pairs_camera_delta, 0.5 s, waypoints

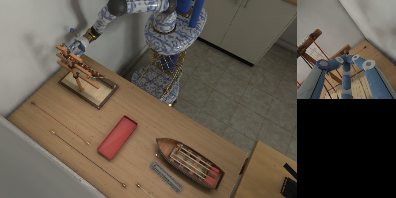R -466 -255 1221, -56 72 -42, -33 27 90, 0, tips 0 -7 147, 7 4 147, -6 4 148. Base. Camera 1152, 6 -47 -88

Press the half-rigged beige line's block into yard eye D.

position x=-14 y=+20 z=-12 rotation rx=+0.1 ry=+0.0 rz=-0.6 grip=+6 thumb thumb_x=+0 thumb_y=+18 thumb_z=-10 index index_x=-21 index_y=-12 index_z=-15 middle middle_x=+22 middle_y=-13 middle_z=-16 | base forward=+0 left=+0 turn_left=+0.0
